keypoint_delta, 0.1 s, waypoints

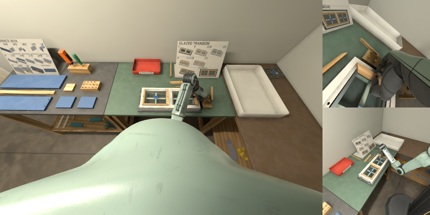R 281 730 476, -6 100 2, 100 6 -3, 12, tips 22 35 128, 23 78 131, 8 52 89, -13 49 79. Base. Head 0 62. Camera 788, 0 88 47, 100 0 0

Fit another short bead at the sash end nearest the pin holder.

R500502500512501500504499500t500501500i500500500m500500500r500500500 B500500500 E498500
